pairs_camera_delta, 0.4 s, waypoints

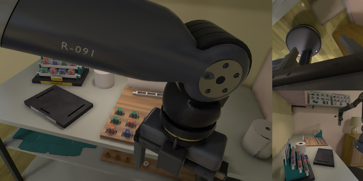R 59 150 327, -5 81 58, 86 33 -39, 110. Base. Camera 1320, 5 -81 -58

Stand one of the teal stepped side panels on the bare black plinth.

position x=+1 y=+0 z=+2 rotation rx=-0.1 ry=-0.1 rz=+0.1 | base forward=+87 left=+0 turn_left=+0.1
